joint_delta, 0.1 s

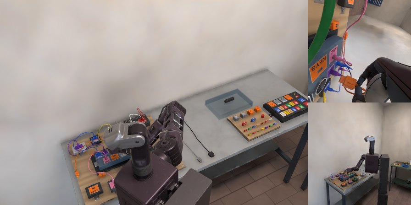R joints 73 61 -124 118 136 54 -126, 502 -208 136, 85 -35 -40, 42 90 11, 0, tips 13 30 91, 16 43 92, 6 37 53, -8 36 47, -18 35 43. Torso joints 770. Base. Camera -375 384 1311, 51 -56 -65, -77 -64 -6

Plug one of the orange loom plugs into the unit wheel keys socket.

R489486506484519510513501t502507497i501494497m500500501r500500500l500500500
